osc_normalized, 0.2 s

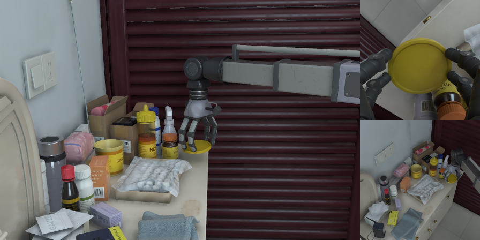R 222 -743 624, 0 0 -100, 100 7 0, 69, tips 19 -44 147, 18 41 147, -18 47 147, -18 -51 146. Camera 1114 213 1069, -62 -73 -27, -76 65 -2

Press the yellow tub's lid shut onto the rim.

[0.000, 0.000, 0.125, 0.000, 0.000, 0.000, 0.15, 0.000, 0.000, 0.000, 0.000, 0.000, 0.000, 0.000, 0.000, 0.000, 0.000, 0.000, 0.000]
